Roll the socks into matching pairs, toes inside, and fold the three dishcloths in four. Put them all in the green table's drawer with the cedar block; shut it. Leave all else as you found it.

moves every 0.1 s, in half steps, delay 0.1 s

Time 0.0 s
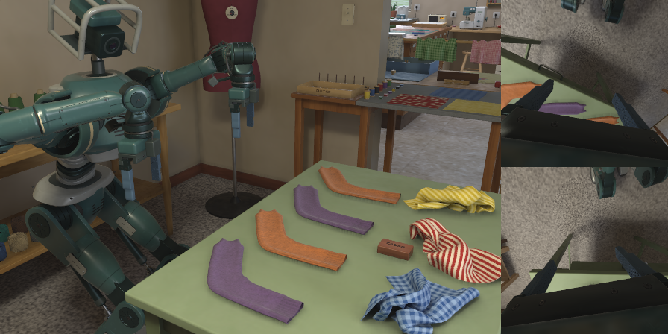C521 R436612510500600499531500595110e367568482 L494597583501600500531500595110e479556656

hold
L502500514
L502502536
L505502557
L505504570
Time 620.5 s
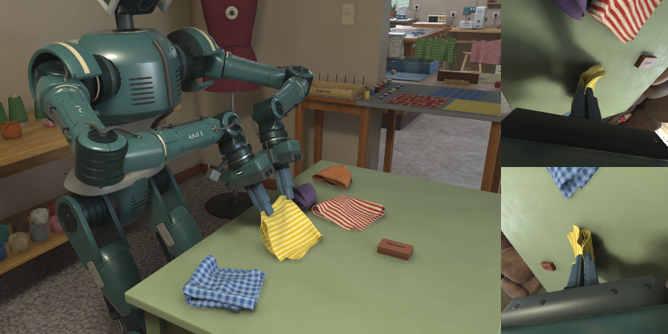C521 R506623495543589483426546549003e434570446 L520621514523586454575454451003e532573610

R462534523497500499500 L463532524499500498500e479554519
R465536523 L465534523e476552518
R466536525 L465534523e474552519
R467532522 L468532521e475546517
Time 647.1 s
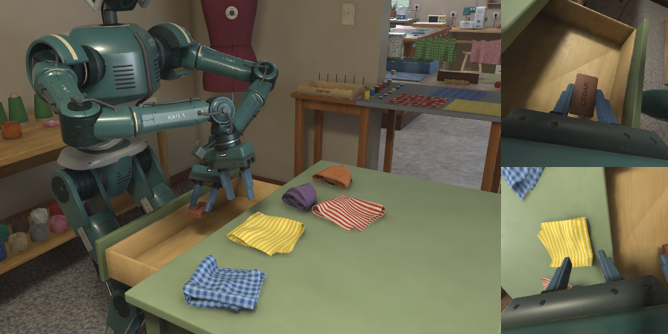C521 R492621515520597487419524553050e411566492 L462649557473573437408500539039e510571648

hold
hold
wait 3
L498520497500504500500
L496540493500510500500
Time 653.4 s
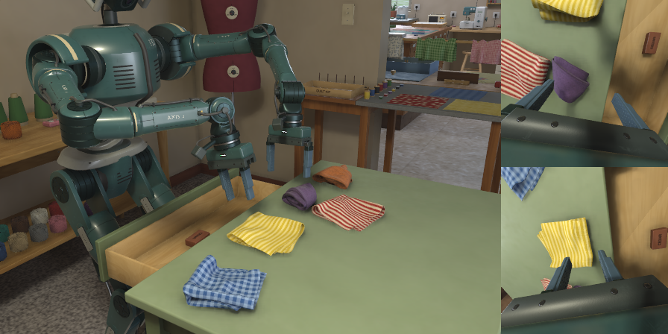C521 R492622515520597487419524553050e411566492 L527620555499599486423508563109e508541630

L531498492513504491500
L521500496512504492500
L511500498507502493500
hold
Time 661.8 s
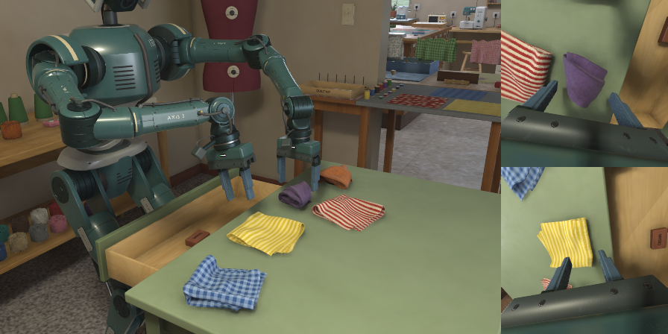C521 R492622515520597487419524553050e411567492 L531628555501600499422502563096e505547621

L499512498
L496526498
L496538498
L499540498
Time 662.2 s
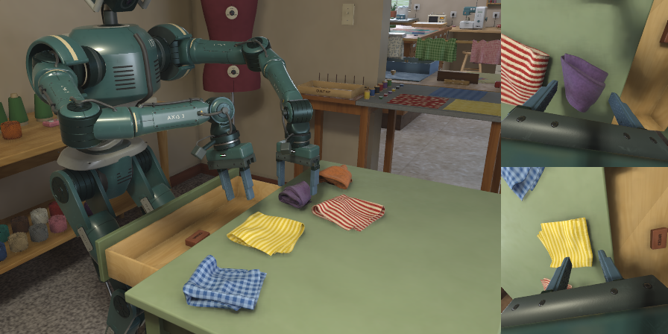C521 R492622515520597487419524553050e411567492 L531633554501600499422502563096e505550620

L499536498
L499526498
L499514498
hold
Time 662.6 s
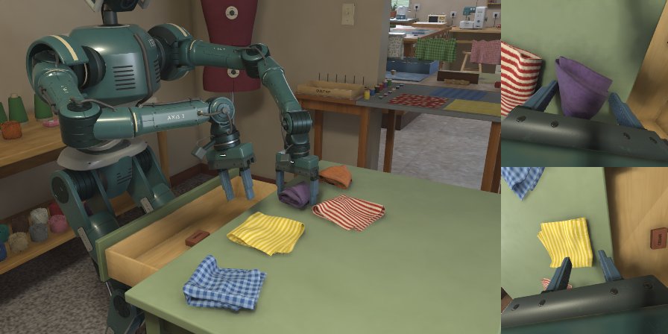C521 R492622515520597487419524553050e411567492 L530639554501600499422502563096e504554618

hold
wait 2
L500500500500500500497
hold
L500500500500500500497
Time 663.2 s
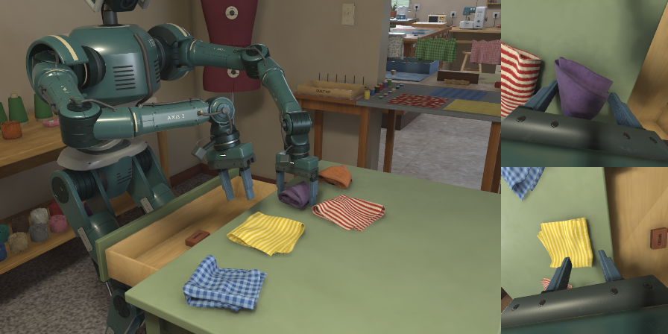C521 R492622515520597487419524553050e411567492 L530639554501600499422502563093e504554618

hold
L500500500500500500497
hold
L500500500500500500497
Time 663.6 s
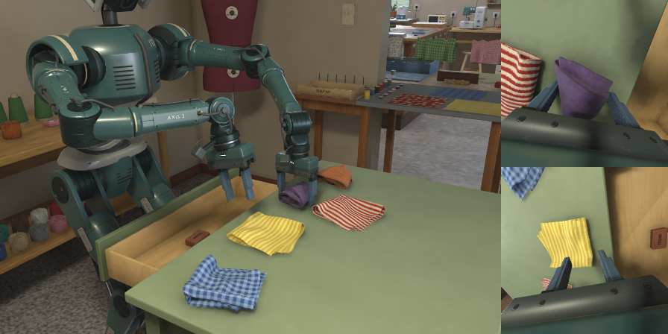C521 R492622515520597487419524553050e411567492 L530639554501600499422502563087e504554618

hold
L500500500500500500497
hold
L500500500500500500497
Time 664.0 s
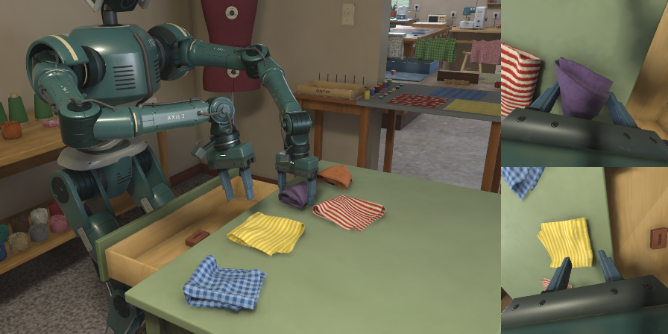C521 R492622515520597487419524553050e411567492 L530639554501600499422502563081e504554618

hold
L500500500500500500497
hold
L500500500500500500497
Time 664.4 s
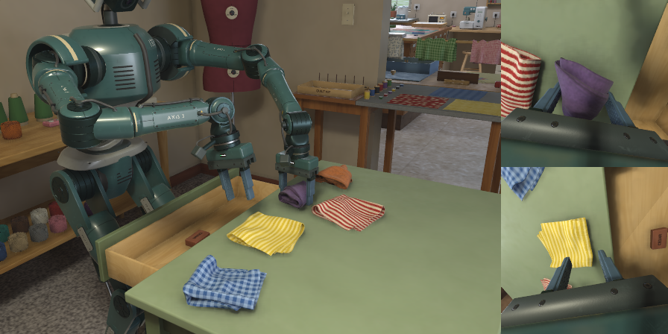C521 R492622515520597487419524553050e411567492 L530639554501600499422502563075e504554618

hold
L500500500500500500497
hold
L500500500500500500497
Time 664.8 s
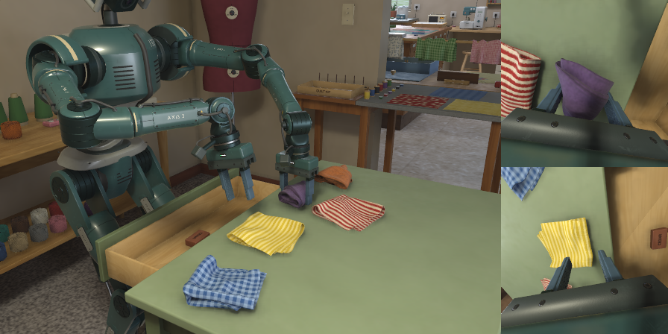C521 R492622515520597487419524553050e411567492 L530639554501600499422502563069e504554618

hold
L500500500500500500497
hold
L500500500500500500497
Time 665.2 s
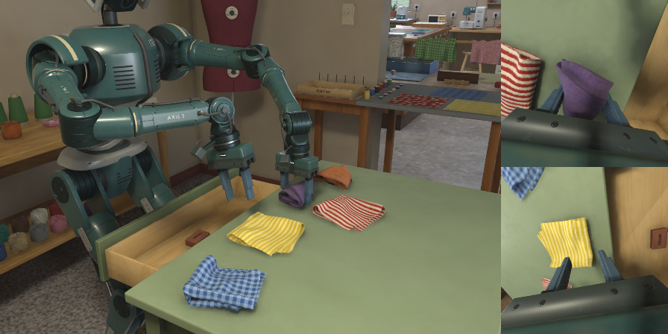C521 R492622515520597487419524553050e411567492 L530639554501600499422502563063e504554618

hold
L500500500500500500497
hold
L500500500500500500497
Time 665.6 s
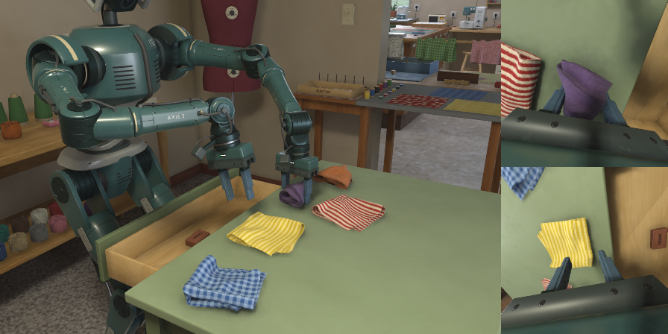C521 R492622515520597487419524553050e411567492 L530639554501600499422502563058e504554618

hold
L500500500500500500497
hold
L500500500500500500497
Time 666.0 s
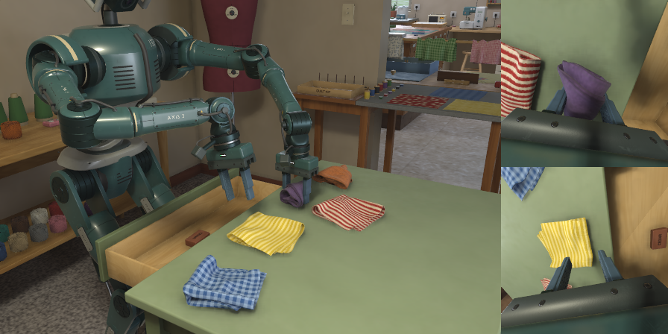C521 R492622515520597487419524553050e411567492 L530639554501600499422502563052e504554618

hold
L500500500500500500497
hold
L500502500500500500497
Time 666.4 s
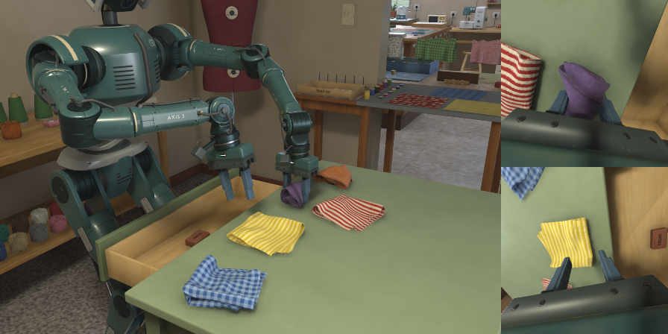C521 R492622515520597487419524553050e411567492 L530639554501600499422502563046e504554618

hold
L500500500500500500497
hold
L500500500500500500497
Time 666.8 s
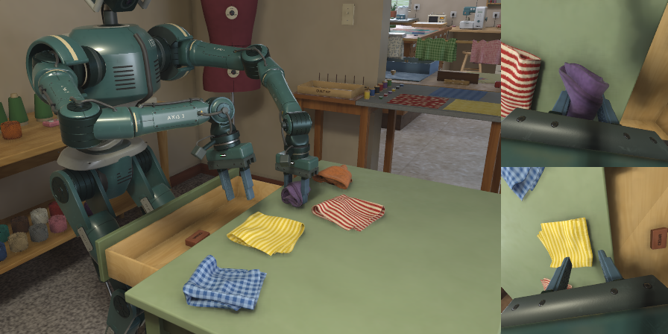C521 R492622515520597487419524553050e411567492 L530639554501600499422502563040e504554618

hold
L500500500500500500497
hold
L500500500500500500497
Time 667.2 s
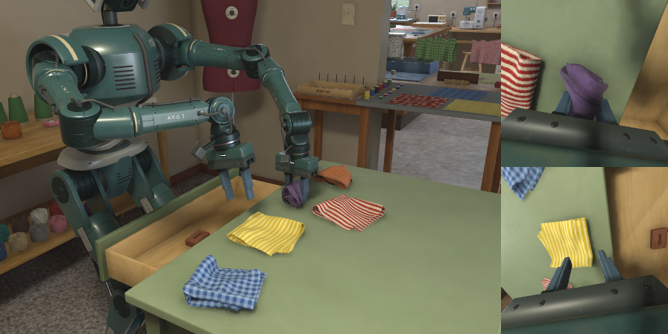C521 R492622515520597487419524553050e411567492 L530639554501600499422502563035e504554618

hold
L500502500500500500497
hold
L500502500500500500497
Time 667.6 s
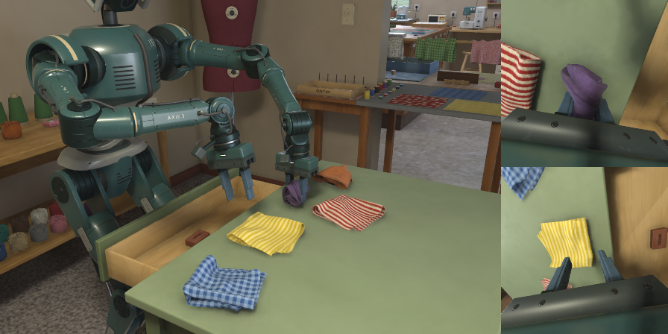C521 R492622515520597487419524553050e411567492 L530639554501600499422502563030e504554618

hold
L500500500500500500497
hold
L500502500500500500497
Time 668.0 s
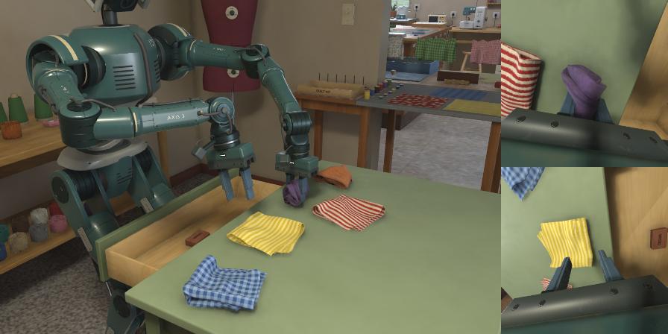C521 R492622515520597487419524553050e411567492 L530639554501600499422502563025e504554618

L500502500
L500502500500500500497
hold
L500500500500500500497
hold
L500502500500500500497
hold
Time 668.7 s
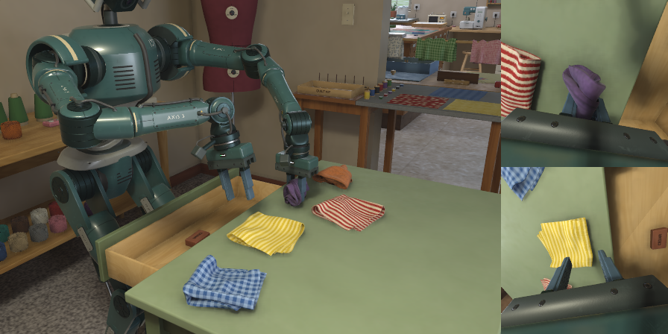C521 R492622515520597487419524553050e411567492 L530639554501600499422502563020e504554618

L500502500500500500497
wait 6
L498484501
L495464503
L492450503
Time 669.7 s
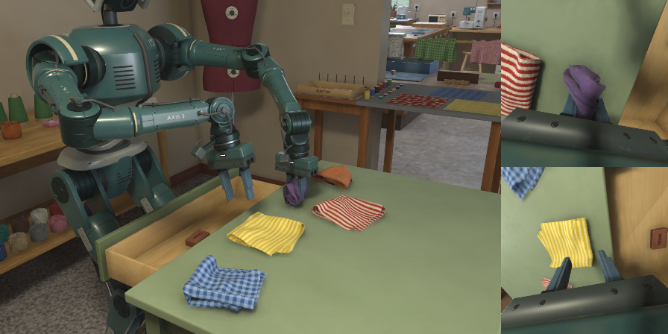C521 R492622515520597487419524553050e411567492 L530637554501600499422502563020e505551620

L491446504
L489452505
L484466508
L472482516501498502500
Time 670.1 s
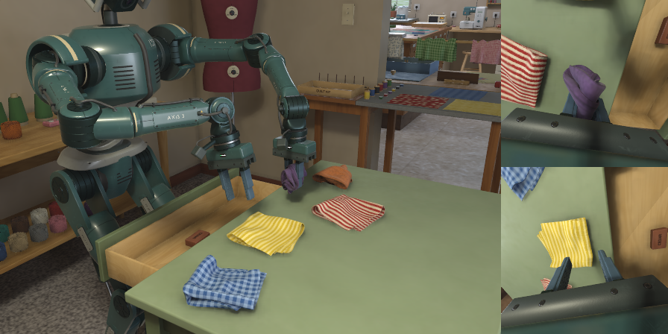C521 R492622515520597487419524553050e411567492 L528627555502600499422502563020e506544623

L459494522502496503500e505474516
L441500531502496503500
L428500540502496503500
L418500543502496503500
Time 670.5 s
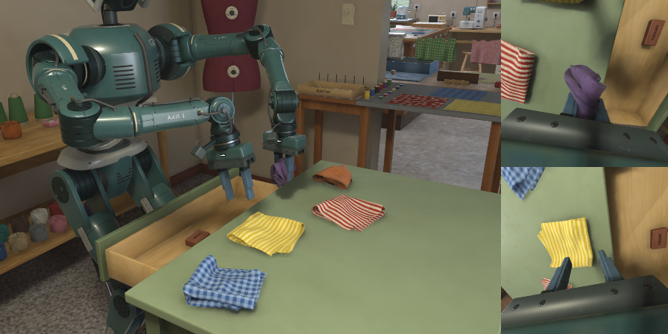C521 R492622515520597487419524553050e411566492 L518625560500600500421500561020e508538629

L417500544504496502497
L425502539503494505500
L435504535
L448516526502496503500
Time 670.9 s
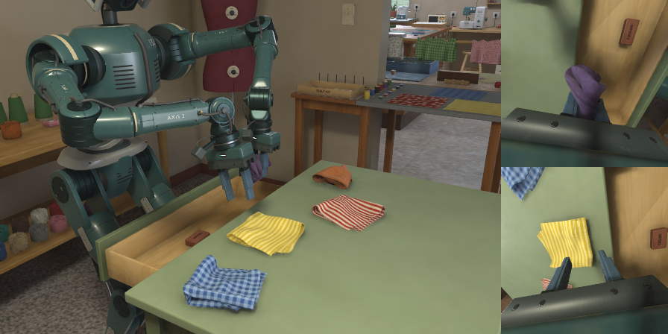C521 R492622515520597487419524553050e411566492 L501626569498600501419497558019e508533634

L456534521
L459558517502498503500e506538494
L463576517502498503500e506554491
L467586515502496503500e505568490
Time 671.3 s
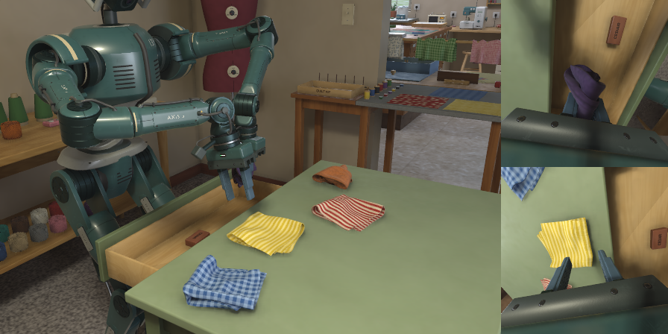C521 R492622515520597487419524553050e411566492 L492635573496600502418495557019e509540632

L474580512e504570495
L479566509501498502500
L487544506501498502500
L494522502501498502500
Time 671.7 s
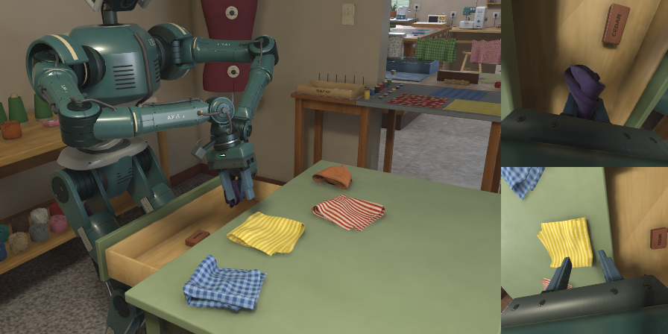C521 R492622515520597487419524553050e411566492 L487650576494600504417493555019e509551631

hold
hold
L500500500
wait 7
L493520500
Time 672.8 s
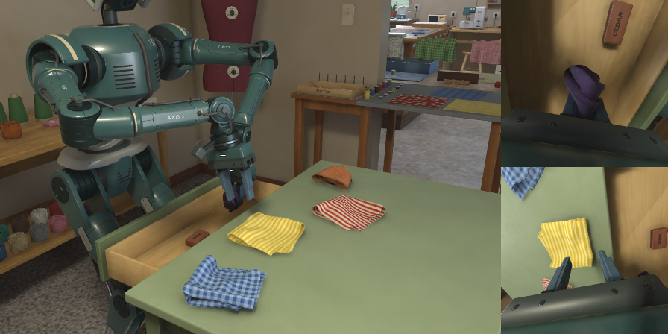C521 R492622515520597487419524553050e411566492 L487652576494600504416493554019e509552630

L486540500e496540498
L479556501e493558497
L479558501e491552494
L478554502
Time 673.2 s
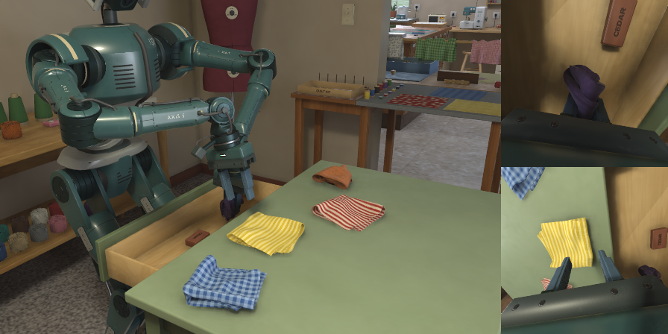C521 R492622515520597487419524553050e411566492 L483662576494600504416493554019e508562629

L477544505
R500500500 L473530510e494530502
L472520516e497532514
L469512518e499524517
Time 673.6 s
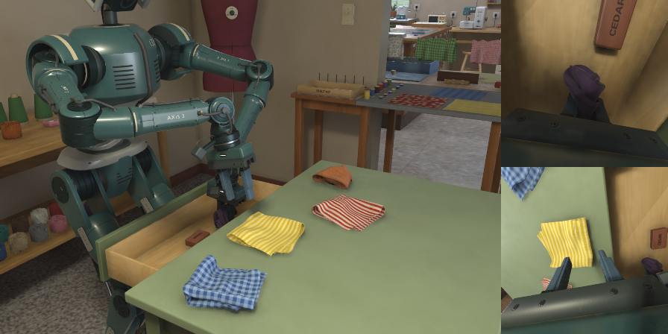C521 R492622515520597487419524553050e411566492 L478669578494600504416493554019e506569629

L467510519e498514508
L472506516
L480504513
L488504508
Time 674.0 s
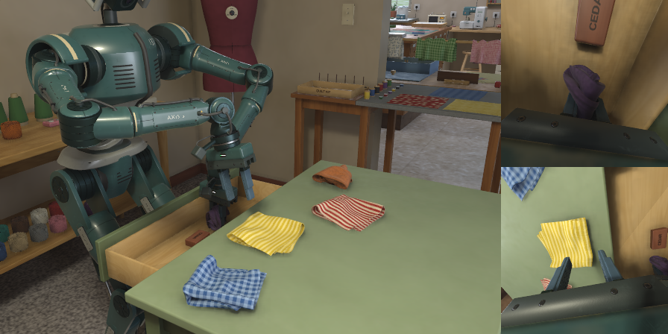C521 R492622515520597487419524553050e411566492 L472671581494600504416493554019e506571630

hold
hold
hold
L500500500500500500530
hold
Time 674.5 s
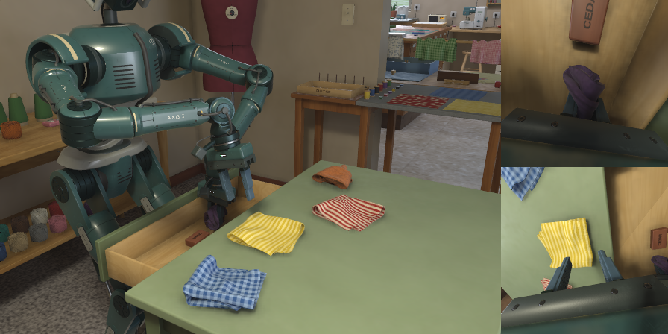C521 R492622515520597487419524553050e411566492 L471671582494600504416493554020e506571630

hold
hold
hold
hold
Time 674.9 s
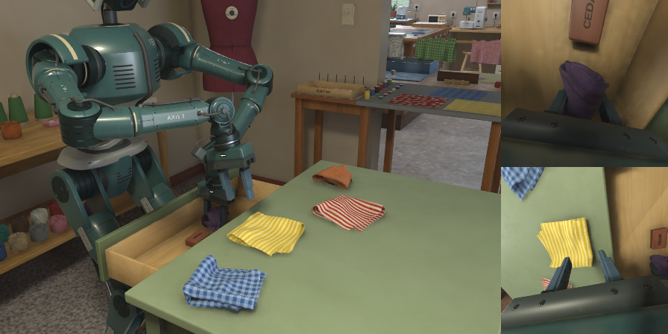C521 R492622515520597487419524553050e411566492 L471671582494600504416493554049e506571630

L500500500500500500534
hold
hold
hold
hold
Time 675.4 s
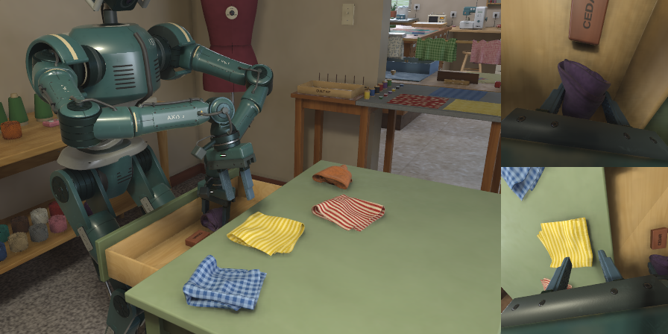C521 R492622515520597487419524553050e411566492 L471671582494600504416493554072e506571630

hold
hold
hold
hold
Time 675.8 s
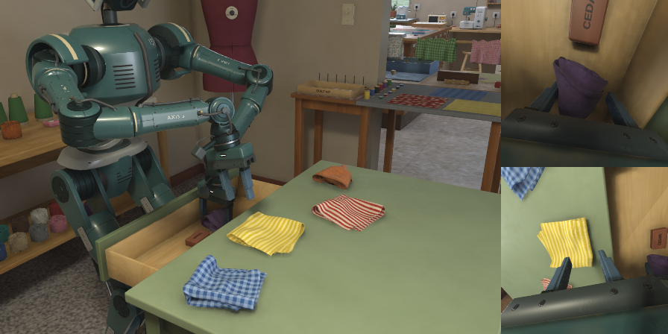C521 R492622515520597487419524553050e411566492 L471671582494600504416493554083e506571630

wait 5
L503486501500500500503
L504466500
L503450498
L502442496
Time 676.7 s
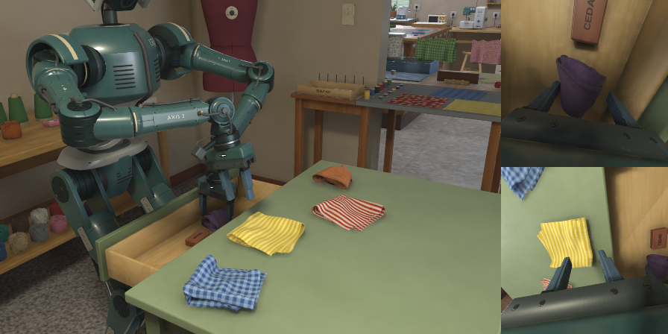C521 R492622515520597487419524553050e411566492 L472665582494600504416493554086e507567631

L502436496
L503434498501500502503
L505432497
L508436497500500500506e506454506
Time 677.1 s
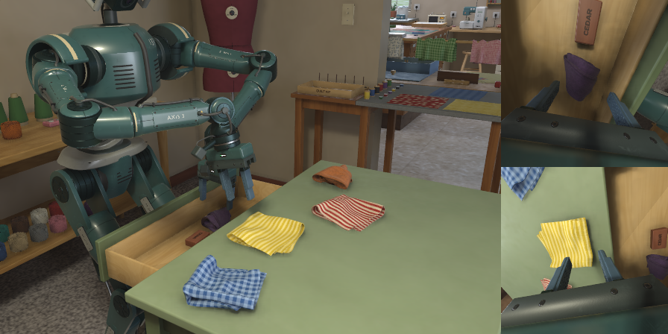C521 R492622515520597487419524553050e411566492 L473651581494600504416493554089e510558634

L519438497499500498500
L533436503498500497504
L550434508498500497500
L567432511498500497506
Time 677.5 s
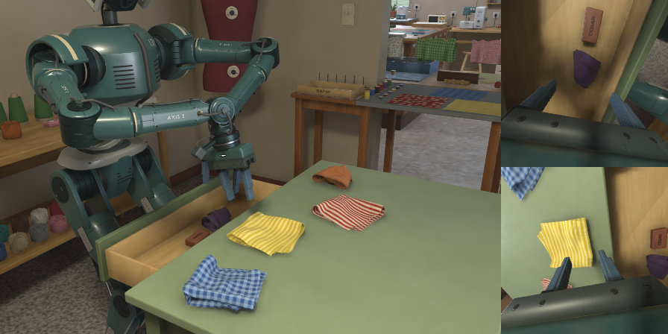C521 R492622515520597487419524553050e411566492 L479637581496600502416495555099e512548640

L579436515498500497500
L586442516498500497504
L586458516500500496500
L584472515500500496500
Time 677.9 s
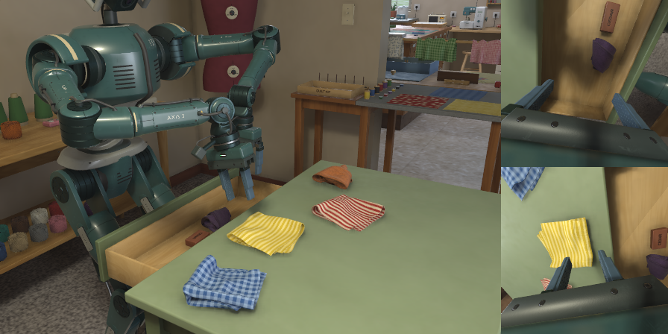C521 R492622515520597487419524553050e411566492 L496625585498600501416498555109e512542652

L580486513498500497500
L579494511498502497500
L582500509
L586500508498502497500e500500507
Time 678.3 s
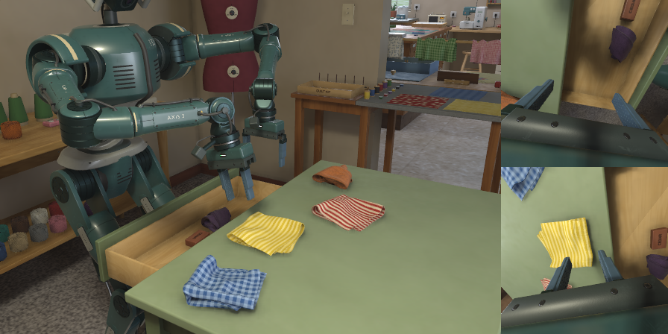C521 R492622515520597487419524553050e411566492 L513623587500600500417501556109e512542658

L589500509498502497500
L591500508
L591502508501502497500
L591500505498504497500
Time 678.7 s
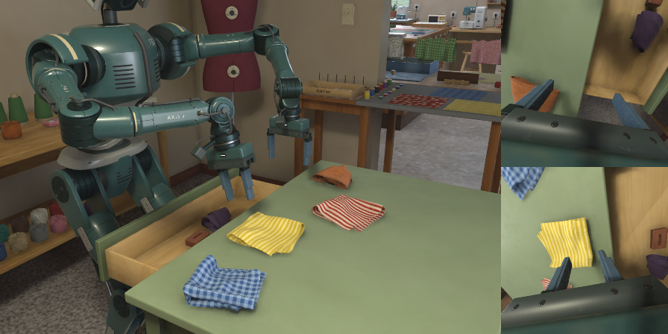C521 R492622515520597487419524553050e411566492 L533623589502600499418502557109e513543658

L587500506498504497500
L583500506
L576500503500502496500
L569500503498502497500
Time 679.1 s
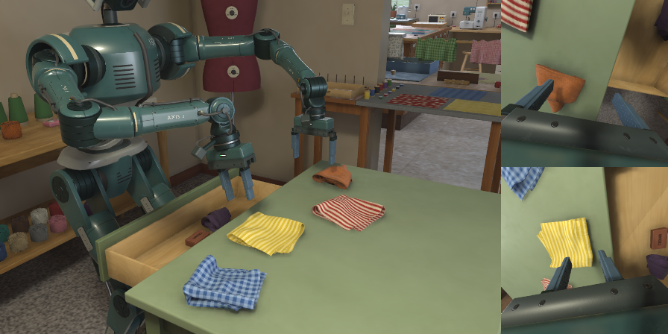C521 R492622515520597487419524553050e411566492 L550623590503600498419504558109e513546654

L558500505498502497500
L548500505499502498500
L533498500499502498500
L522500500500502496500
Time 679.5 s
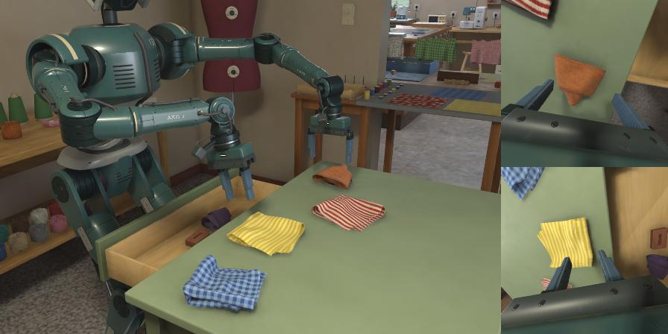C521 R492622515520597487419524553050e411566492 L560623591504600496420506560109e513549650

L510500501
hold
hold
L500500500
L501502502
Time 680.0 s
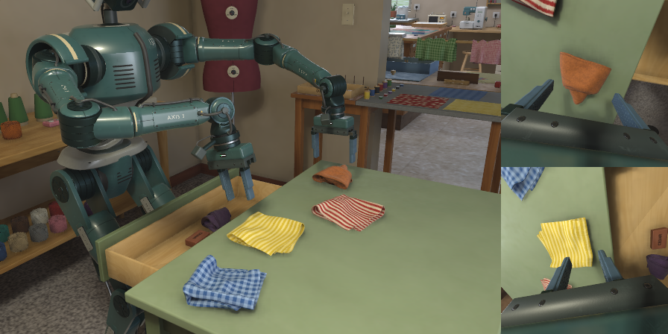C521 R492622515520597487419524553050e411566492 L562622591506600496420507560109e513549649

L506512501500496504500
L513522501503492508500
L513530499505492508500
L512532500505492508500
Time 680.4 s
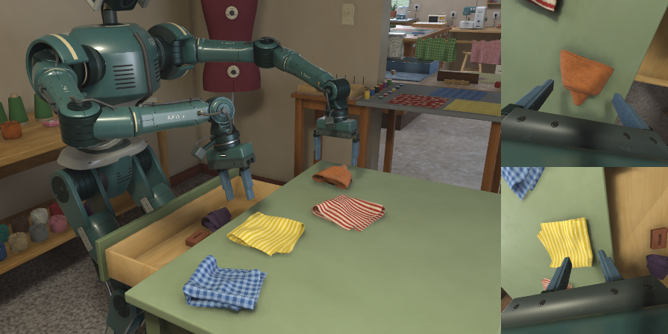C521 R492622515520597487419524553050e411566492 L564627591502600499418502557109e512553644

L507530500
L503530501
L500532500
L500532500
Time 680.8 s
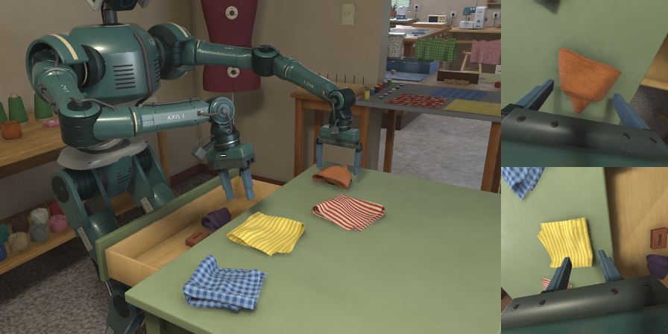C521 R492622515520597487419524553050e411566492 L565633591500600500416500555109e511557639

L500530500
L500526500
L500518500
L500514500
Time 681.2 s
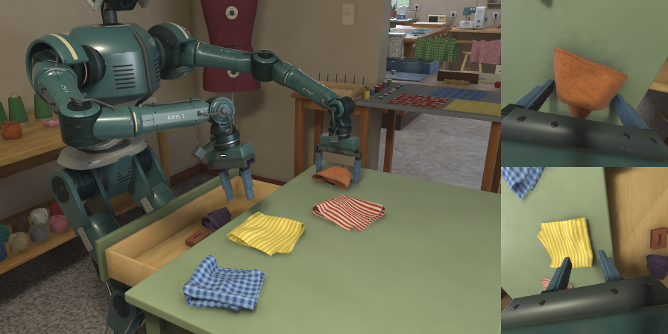C521 R492622515520597487419524553050e411566492 L564639591500600500416500555109e510561638

hold
hold
hold
L500500500500500500497
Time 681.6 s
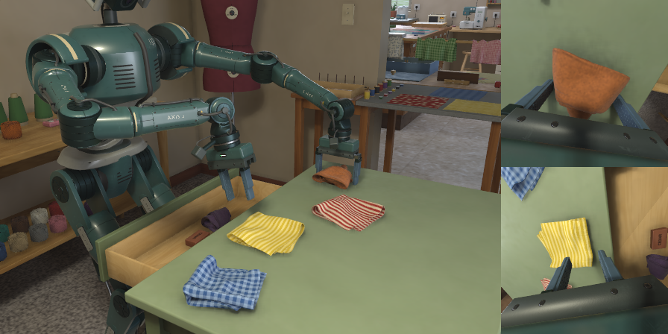C521 R492622515520597487419524553050e411566492 L565639591500600500416500555109e510561637

hold
L500500500500500500497
hold
L500500500500500500497
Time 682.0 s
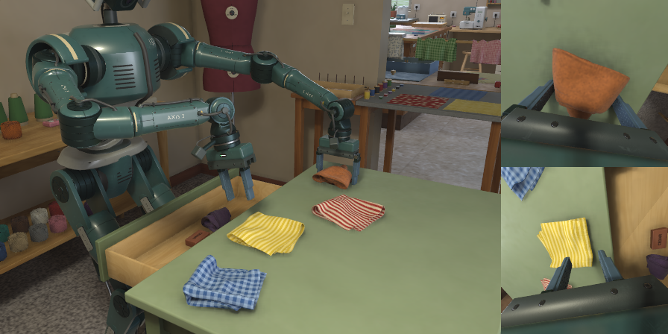C521 R492622515520597487419524553050e411566492 L565639591500600500416500555103e510561637

hold
L500500500500500500497
hold
L500500500500500500497
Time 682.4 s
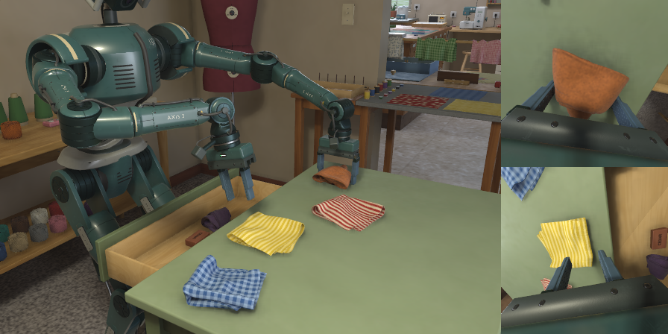C521 R492622515520597487419524553050e411566492 L565639591500600500416500555097e510561637

hold
L500500500500500500497
hold
L500500500500500500497
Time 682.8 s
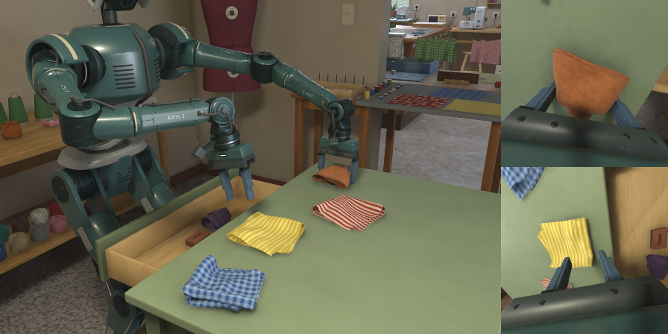C521 R492622515520597487419524553050e411566492 L565639591500600500416500555091e510561637

hold
L500500500500500500497
hold
L500500500500500500497
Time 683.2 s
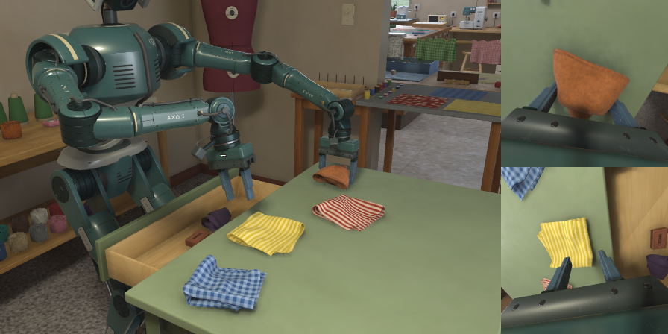C521 R492622515520597487419524553050e411566492 L565639591500600500416500555085e510561637

hold
L500500500500500500497
hold
L500500500500500500497
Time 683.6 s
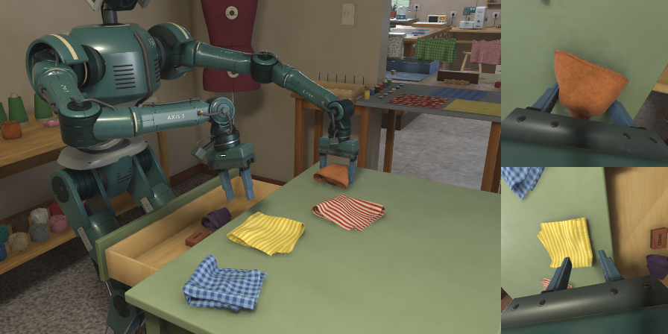C521 R492622515520597487419524553050e411566492 L565639591500600500416500555079e510561637

hold
L500500500500500500497
hold
L500500500500500500497
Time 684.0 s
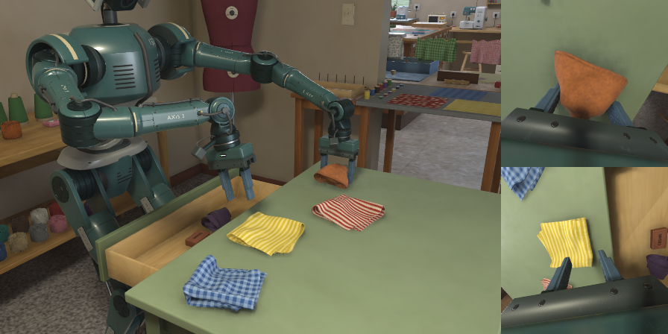C521 R492622515520597487419524553050e411566492 L565639591500600500416500555074e510561637

hold
L500500500500500500497
hold
L500500500500500500497
